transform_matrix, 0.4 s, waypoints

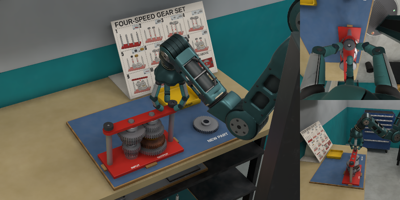R 351 285 181, 0 0 -100, -100 -9 0, 39, tips 0 -30 153, 23 14 153, -23 13 152. Base. Camera -778 336 989, 82 0 -58, 2 -100 2
matrix: 0.086 -0.996 -0.005 0.351 -0.996 -0.086 0.002 0.285 -0.002 0.005 -1.000 0.181; gripper: 0.039; thumb: 0.000 -0.030 0.153; index: 0.023 0.014 0.153; middle: -0.023 0.013 0.152
base: 0.000 0.000 0.000

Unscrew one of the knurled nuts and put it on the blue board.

matrix: 0.051 -0.999 0.002 0.391 -0.999 -0.051 0.004 0.274 -0.004 -0.002 -1.000 0.182; gripper: 0.037; thumb: 0.000 -0.027 0.152; index: 0.024 0.014 0.152; middle: -0.024 0.013 0.152
base: -0.001 0.000 0.002
